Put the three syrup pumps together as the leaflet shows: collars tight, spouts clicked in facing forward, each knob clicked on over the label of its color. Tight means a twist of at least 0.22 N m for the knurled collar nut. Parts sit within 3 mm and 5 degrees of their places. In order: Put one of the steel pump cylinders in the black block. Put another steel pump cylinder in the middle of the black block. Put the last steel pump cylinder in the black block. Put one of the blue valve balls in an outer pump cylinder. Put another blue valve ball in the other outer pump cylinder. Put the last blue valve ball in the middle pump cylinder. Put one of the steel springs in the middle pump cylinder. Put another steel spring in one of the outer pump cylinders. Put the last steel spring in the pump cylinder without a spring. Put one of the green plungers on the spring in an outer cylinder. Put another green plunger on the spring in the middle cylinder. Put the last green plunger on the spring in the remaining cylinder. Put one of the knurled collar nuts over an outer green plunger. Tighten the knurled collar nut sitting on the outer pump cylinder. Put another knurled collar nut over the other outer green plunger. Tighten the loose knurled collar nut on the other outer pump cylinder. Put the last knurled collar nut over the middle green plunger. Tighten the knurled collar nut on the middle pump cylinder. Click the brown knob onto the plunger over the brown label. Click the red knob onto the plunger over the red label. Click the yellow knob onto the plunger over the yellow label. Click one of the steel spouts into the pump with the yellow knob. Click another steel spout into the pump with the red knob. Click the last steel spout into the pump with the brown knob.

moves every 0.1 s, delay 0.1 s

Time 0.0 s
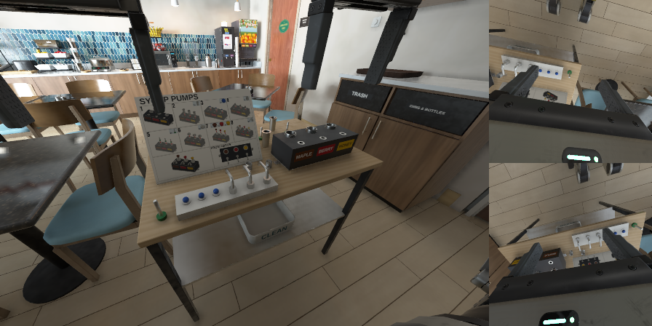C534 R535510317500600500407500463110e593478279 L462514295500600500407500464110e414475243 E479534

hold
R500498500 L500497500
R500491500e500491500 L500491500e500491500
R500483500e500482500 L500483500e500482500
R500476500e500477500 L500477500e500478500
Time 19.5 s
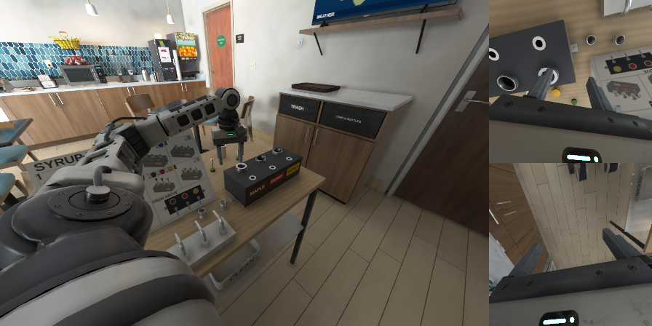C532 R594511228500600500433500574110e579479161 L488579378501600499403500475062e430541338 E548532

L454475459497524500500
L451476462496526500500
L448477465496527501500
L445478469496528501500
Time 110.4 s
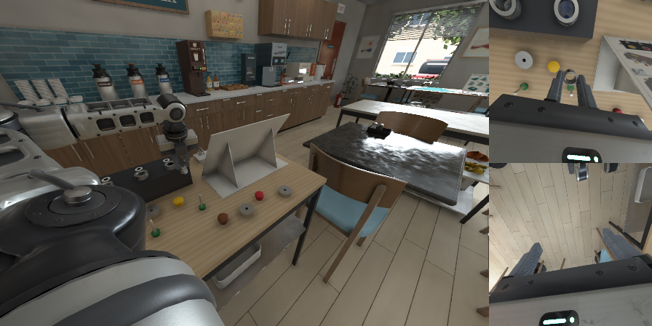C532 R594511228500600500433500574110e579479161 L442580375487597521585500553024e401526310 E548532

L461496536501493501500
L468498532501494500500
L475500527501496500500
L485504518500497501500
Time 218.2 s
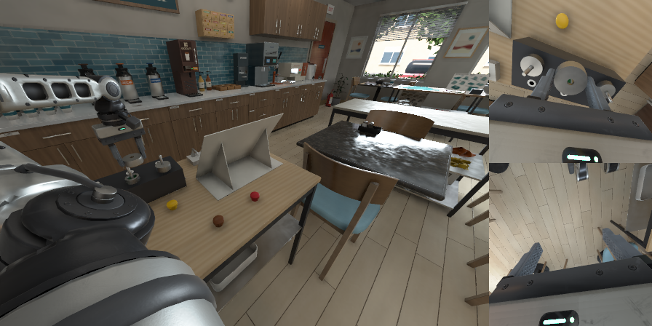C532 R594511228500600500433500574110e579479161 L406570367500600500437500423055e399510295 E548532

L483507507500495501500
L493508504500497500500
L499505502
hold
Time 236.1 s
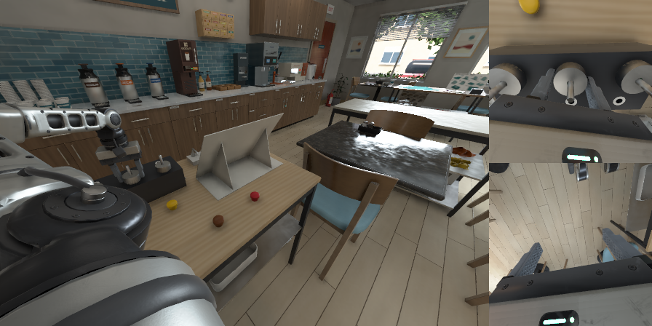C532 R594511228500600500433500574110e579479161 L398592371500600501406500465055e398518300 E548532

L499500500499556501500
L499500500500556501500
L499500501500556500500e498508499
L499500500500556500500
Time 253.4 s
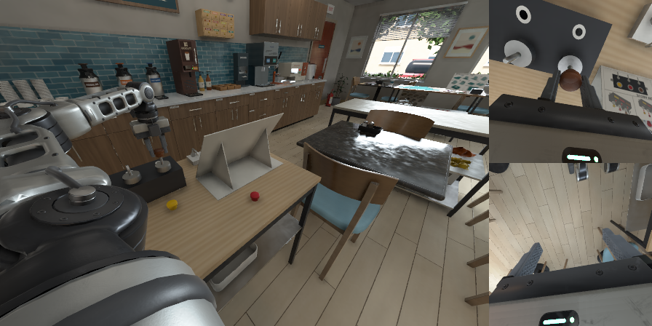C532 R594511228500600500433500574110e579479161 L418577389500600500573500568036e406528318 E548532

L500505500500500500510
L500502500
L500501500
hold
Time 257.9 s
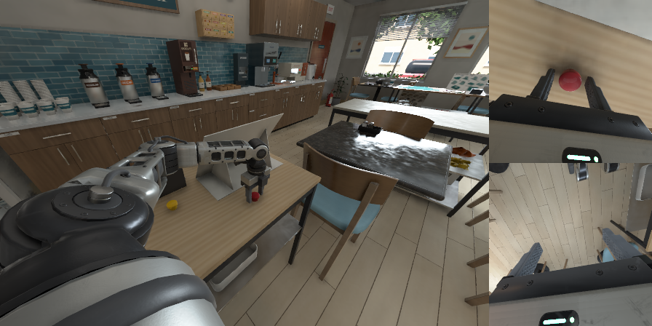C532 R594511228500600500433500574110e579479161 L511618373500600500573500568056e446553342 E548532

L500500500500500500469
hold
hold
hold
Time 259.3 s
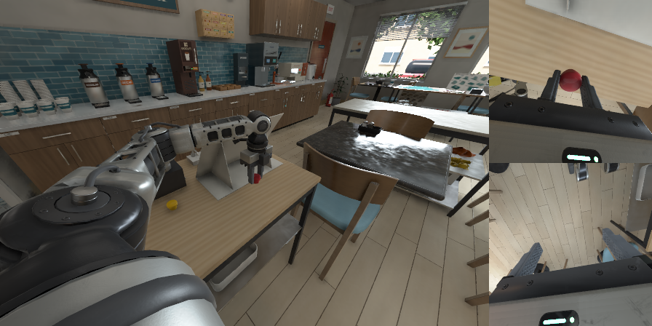C532 R594511228500600500433500574110e579479161 L510595372500600500573500568036e444546343 E548532

L473474484500498500500
L461476479500498500500
L454480477499497500500
L451484478499497500500
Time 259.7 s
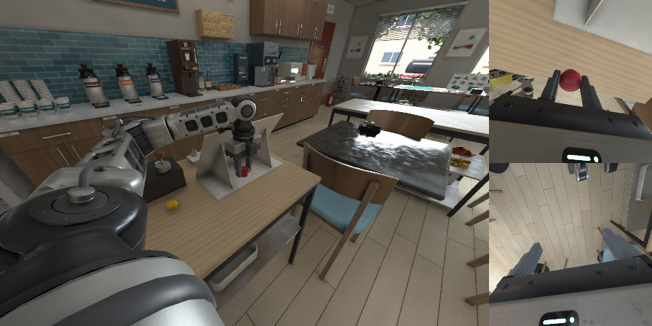C532 R594511228500600500433500574110e579479161 L500583366500600501572499570036e433540340 E548532

L449487480499497500500
L447489482499497501500
L445489486499497501500
L445490489499497500500e464482456
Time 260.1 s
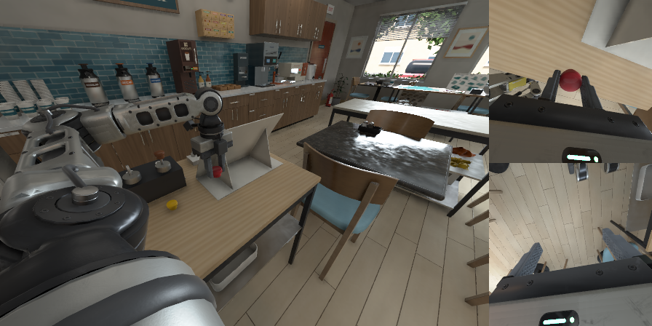C532 R594511228500600500433500574110e579479161 L478576357500600501568499573036e413531326 E548532

L445492493500497500500e469486455
L444493496500497500500e474488455
L443494500500496500500e481491460
L444494504500496500500e486494466
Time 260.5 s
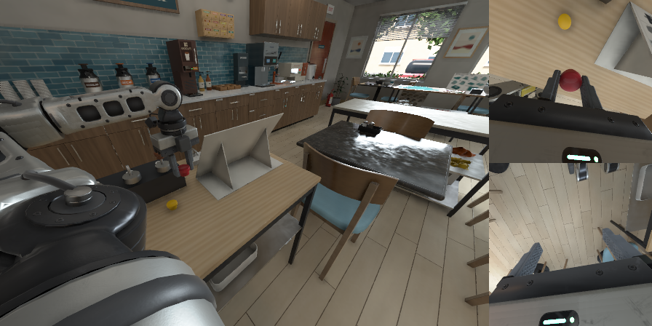C532 R594511228500600500433500574110e579479161 L451572354500600500564499577036e399524307 E548532

L445495508500497501500e490496473
L445496511500497501500e494497481
L445497514500497500500e496500487
L446498517500497500500
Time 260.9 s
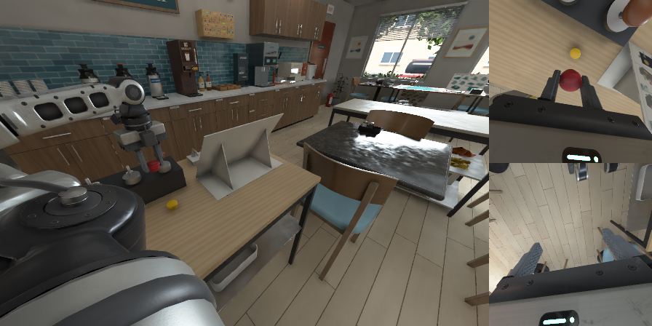C532 R594511228500600500433500574110e579479161 L430571357500600500561500579036e395523294 E548532

L449499520500497501500
L452500522500497501500
L459502521500497501500
L468503518
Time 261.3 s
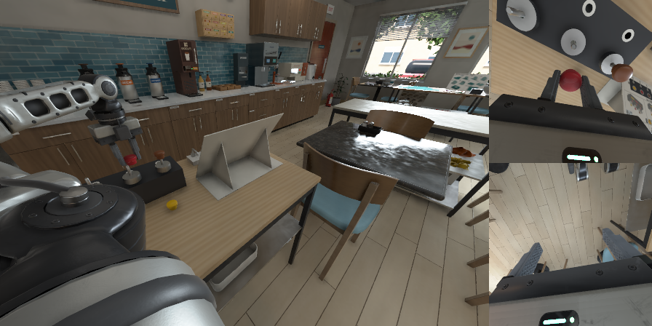C532 R594511228500600500433500574110e579479161 L405570366501600500557500582036e395523294 E548532

L480505512501499501500
L490507507
L497505504
hold
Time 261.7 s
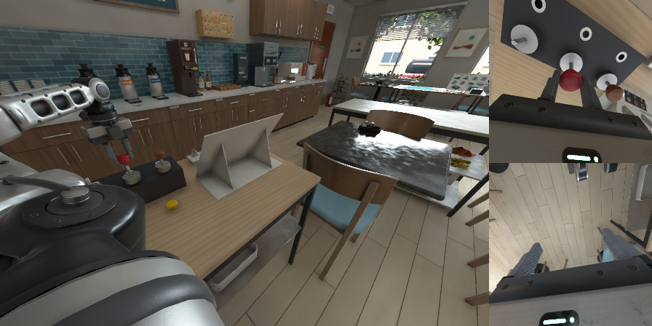C532 R594511228500600500433500574110e579479161 L398572370500600500556500583036e396523298 E548532

L500500500
hold
hold
hold
L501504501
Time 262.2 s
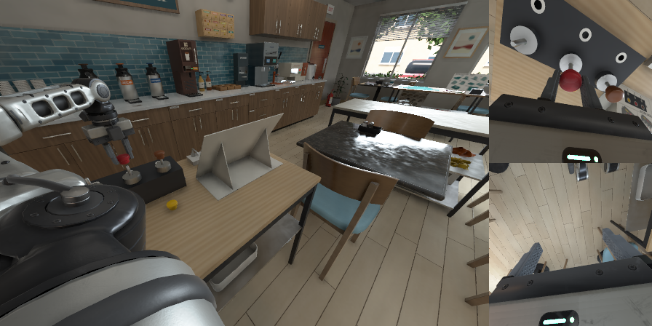C532 R594511228500600500433500574110e579479161 L397573370500600500556500583036e396523298 E548532

L500509501
L500511501
L500510500
L500512500
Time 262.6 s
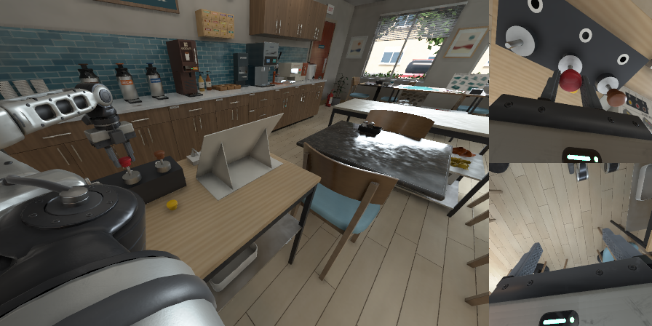C532 R594511228500600500433500574110e579479161 L397576371500600500556500583036e396524298 E548532

L500513500
L500512500
L500512500
hold
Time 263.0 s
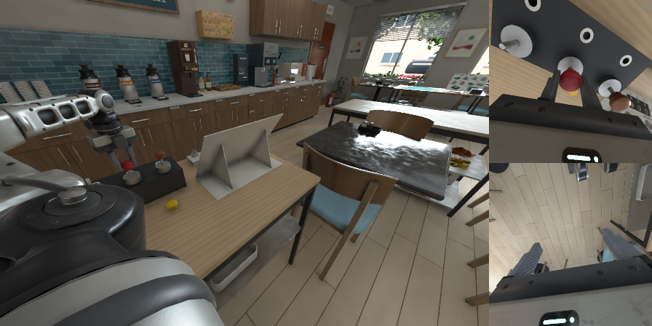C532 R594511228500600500433500574110e579479162 L397579371500600501556499583036e395525299 E548532

hold
L500506501
L500501501
L500496501
L500492501
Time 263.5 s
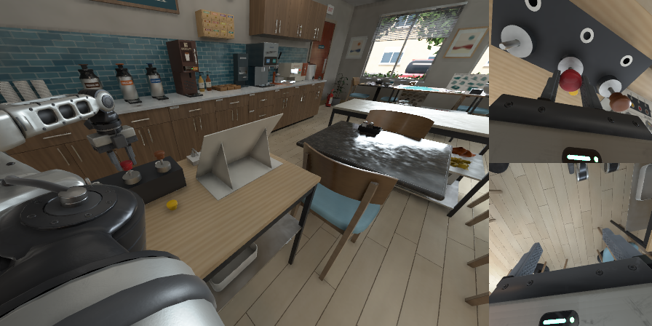C532 R594511228500600500433500574110e579479161 L397579371500600500556500583036e396525298 E548532

L500491500
L500494500
hold
hold
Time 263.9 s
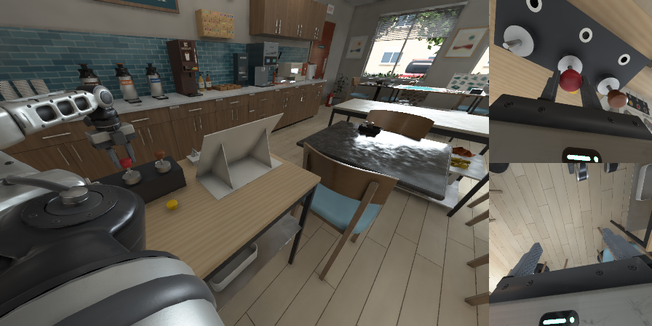C532 R594511228500600500433500574110e579479161 L398577371500600500556500583036e396524298 E548532

hold
L500502500
L500506500
L500507500
L500505500500500500510
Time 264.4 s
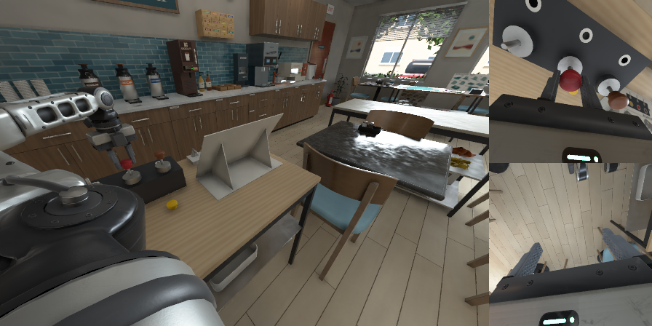C532 R594511228500600500433500574110e579479161 L397578371500600500556500583036e396524299 E548532

hold
hold
hold
L500499500
L500492500
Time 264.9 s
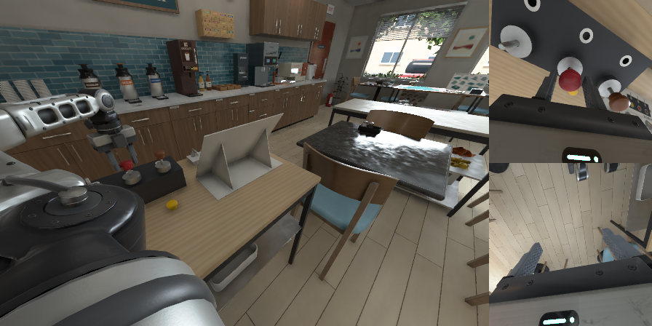C532 R594511228500600500433500574110e579479161 L398579371500600500556500583046e396524298 E548532

L501483499
L507479497500498500500
L514482495500497500510
L524494493499495500500
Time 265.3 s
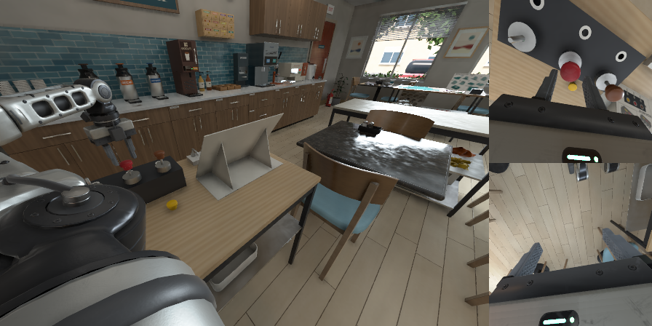C532 R594511228500600500433500574110e579479161 L399573370500600501555499584046e396523298 E548532

L533507490499493500500
L539521488500491500500
L541530487500491500500
L539538488500492499500
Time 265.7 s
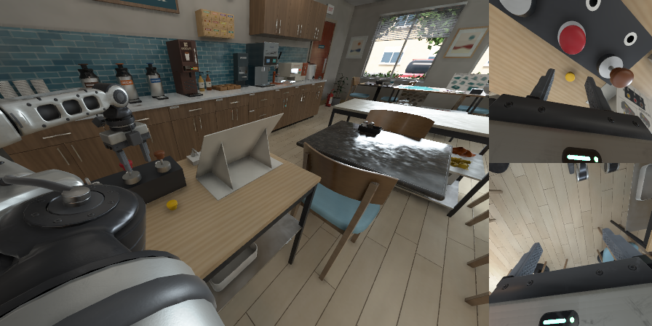C532 R594511228500600500433500574110e579479161 L414577366499600500545500590056e395522296 E548532

L535542490500493499500e500508504
L530545491500493499500
L525546493500494500500
L517542494500496500500
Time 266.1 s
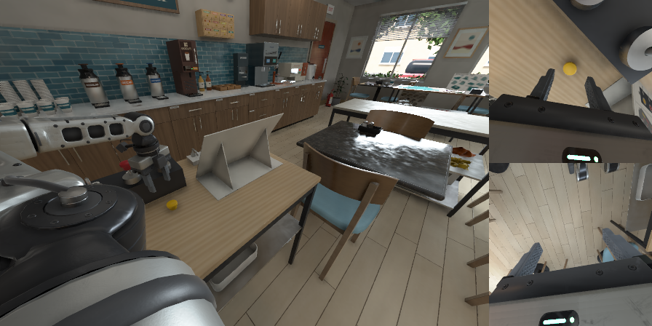C532 R594511228500600500433500574110e579479161 L428595361500600500535500594056e396525298 E548532

L510535497
L505525498
L501517500
L500508500
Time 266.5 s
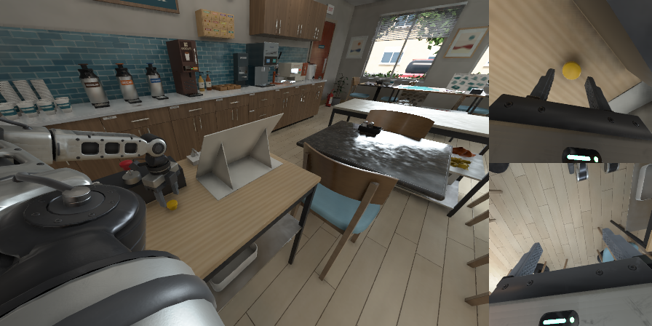C532 R594511228500600500433500574110e579479161 L432609360500600500532500595056e397526303 E548532

hold
hold
hold
L500507501
L500514502
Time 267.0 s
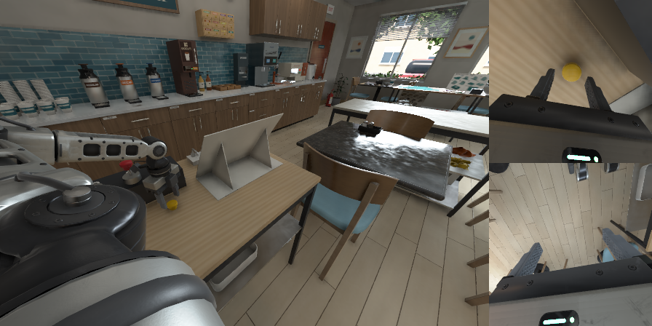C532 R594511228500600500433500574110e579479161 L432610360500600500532500595056e398526303 E548532

L500516502
L499514501
L500510500
L500505500
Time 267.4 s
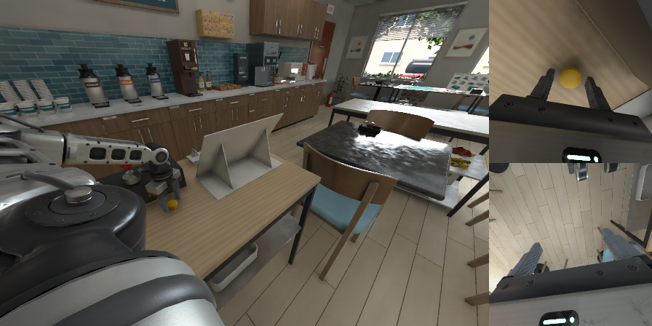C532 R594511228500600500433500574110e579479161 L432616361500600500532500595056e399527306 E548532

L500502500
hold
hold
L500500500500499500469
hold
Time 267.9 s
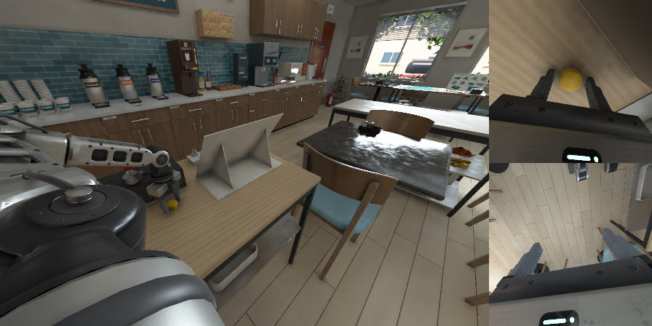C532 R594511228500600500433500574110e579479161 L432618361500600500533500595056e399527307 E548532

L500500500500500500500
hold
hold
hold
L500491500e498501496
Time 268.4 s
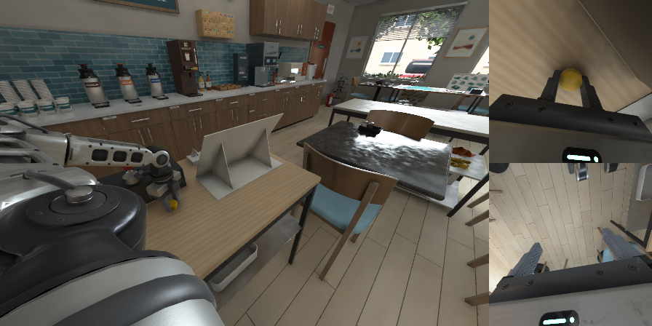C532 R594511228500600500433500574110e579479161 L432618361500600500532500595036e399527307 E548532

L500481500e496501492
L498470500e494497487
L494462499e494494485
L485456498e492493479
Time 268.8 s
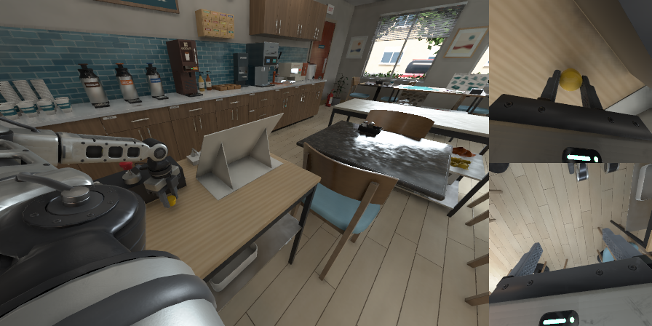C532 R594511228500600500433500574110e579479161 L432612361500600500532500595036e398527303 E548532

L477455496e492494477
L469457495e493494477
L465459495
L462462495
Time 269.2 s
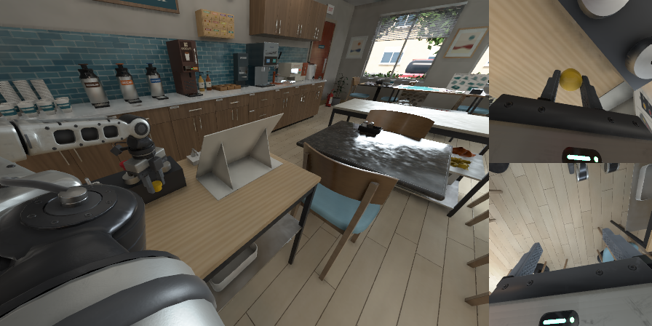C532 R594511228500600500433500574110e579479161 L423591359500600501532499595036e394524294 E548532

L460464494
L458467493
L456469493
L454473493
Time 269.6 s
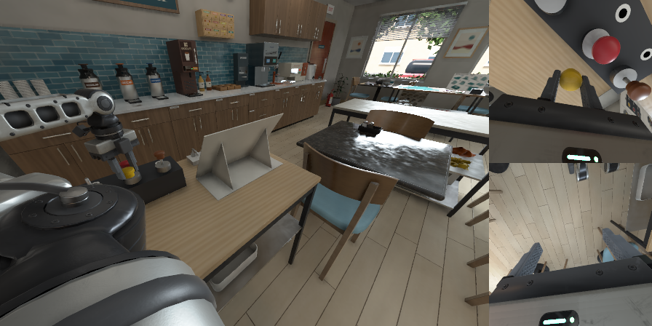C532 R594511228500600500433500574110e579479161 L406575357500600501532499595036e393521285 E548532

L453477493
L456486493
L461496494
L471507496
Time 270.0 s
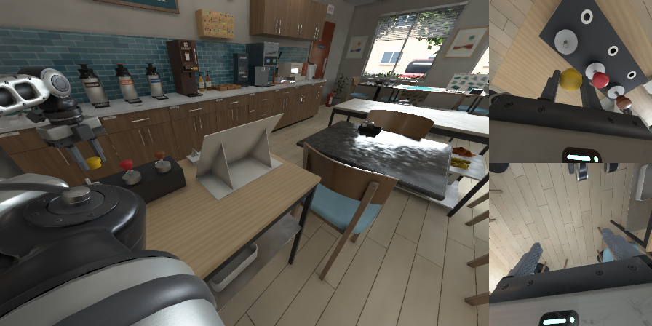C532 R594511228500600500433500574110e579479161 L386566354501600500532500595036e393519282 E548532

L481515498
L491517499
L497514500500500500500
L500508500
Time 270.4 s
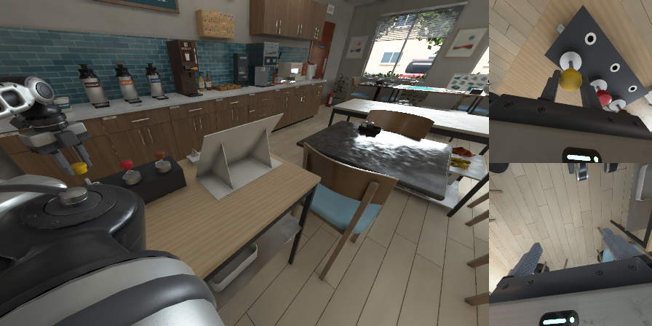C532 R594511228500600500433500574110e579479161 L377570352500600500532500595036e392521282 E548532

hold
hold
hold
L500504500
L500508500
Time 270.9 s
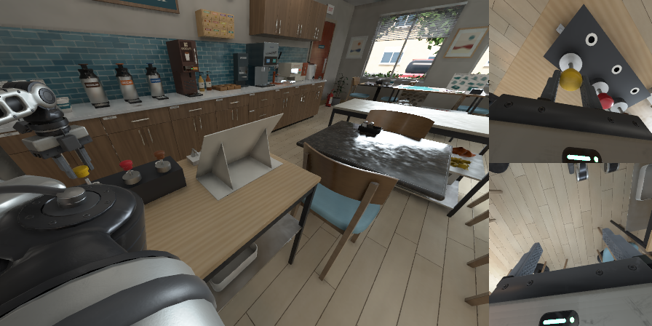C532 R594511228500600500433500574110e579479161 L377573352500600500532500595036e392522282 E548532

L500510501
L501510501
L501512500
L500514500
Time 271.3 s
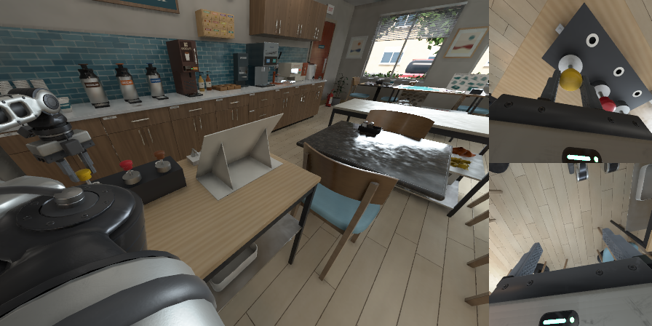C532 R594511228500600500433500574110e579479161 L377577352500600500532500595036e392523282 E548532

L499512500
L500511500
L500511500
hold
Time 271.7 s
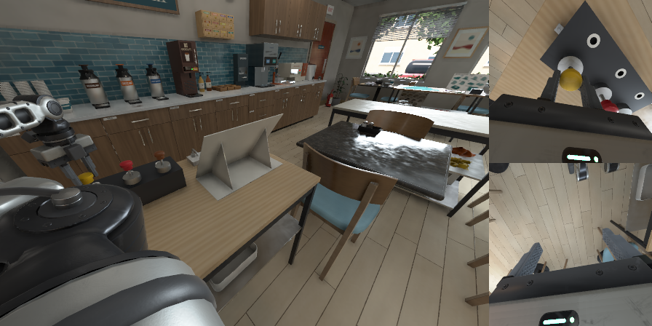C532 R594512228500600500433500574110e579479162 L377579353500600501532499595036e391524282 E548532

hold
L500506500
L500500500
L500495500
L500491500
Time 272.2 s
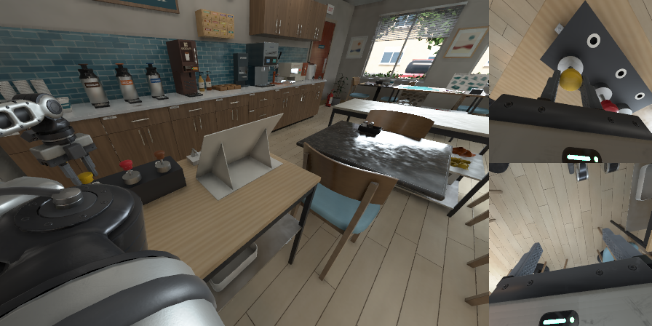C532 R594511228500600500433500574110e579479161 L377579352500600500532500595036e392524281 E548532

L500491500
L500495500
hold
L500496500
